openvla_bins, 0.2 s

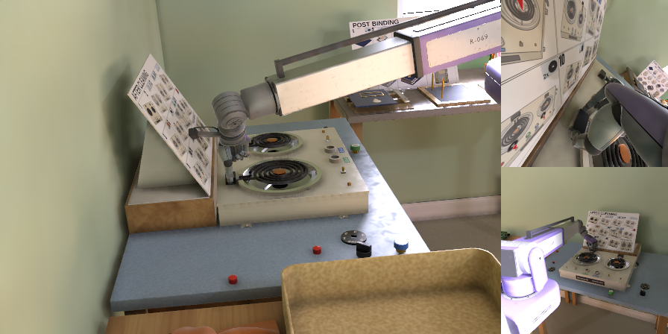R -52 16 1453, 7 92 40, -5 -39 92, 19, tips 15 19 121, 16 74 123, 7 32 70, -8 28 65, -17 31 57. Base. Camera 662, -8 -92 -39

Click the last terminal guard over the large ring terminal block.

128 123 126 128 128 128 63 128 124 128 128 133 128 128 128 128 128 128 130 128 128 128 128 128 128
